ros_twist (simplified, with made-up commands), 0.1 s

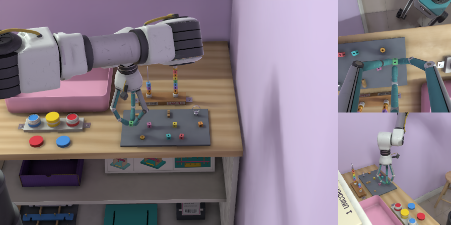R 495 -76 56, 0 1 -100, -5 100 1, 12, tips 0 -12 199, 12 8 199, -10 6 198. Base. Camera -437 -1002 1231, 58 48 -66, 63 -78 -2

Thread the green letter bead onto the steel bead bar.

twist: {linear: {x: 0.168, y: 0.071, z: 0.145}, angular: {x: -0.02, y: -0.02, z: 0.58}}
gripper: {position: 0.009}
thumb: {thumb_x: 0.000, thumb_y: 0.000, thumb_z: 0.000}
index: {index_x: 0.000, index_y: 0.000, index_z: 0.000}
middle: {middle_x: 0.000, middle_y: 0.000, middle_z: 0.000}
cmd_vel: {linear: {x: 0.000, y: 0.000}, angular: {z: 0.00}}
